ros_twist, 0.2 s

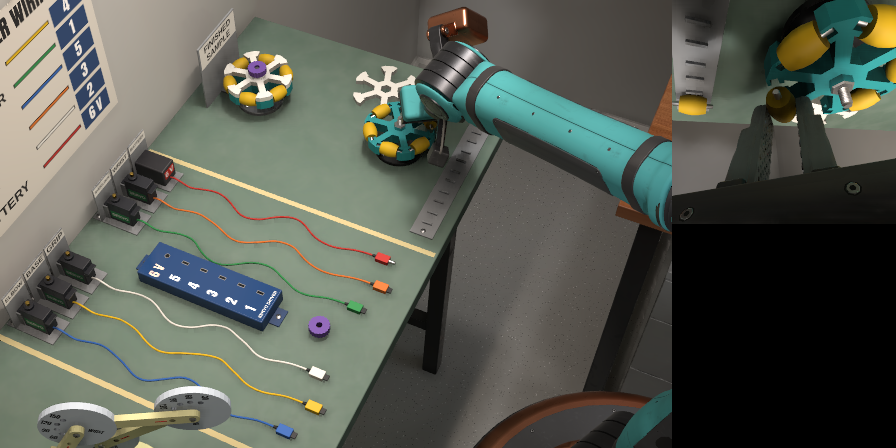R 551 -180 71, 41 -39 -82, 69 73 0, 20. Camera -41 738 1164, 41 -47 -78, -78 -63 -2

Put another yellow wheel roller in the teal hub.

twist: {linear: {x: 0.002, y: 0.001, z: -0.023}, angular: {x: 0.00, y: 0.00, z: -0.01}}
gripper: {position: 0.000}
